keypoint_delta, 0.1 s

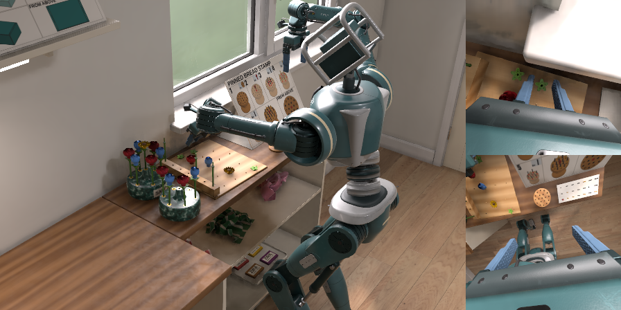R 243 838 2074, 0 100 0, 61 0 80, 110. L -146 1159 2049, -39 86 32, 61 -1 79, 36. Base. Camera 1229, 1 51 86, 100 -1 0

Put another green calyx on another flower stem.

R500500500 L500528502501501499501501499 B500500500
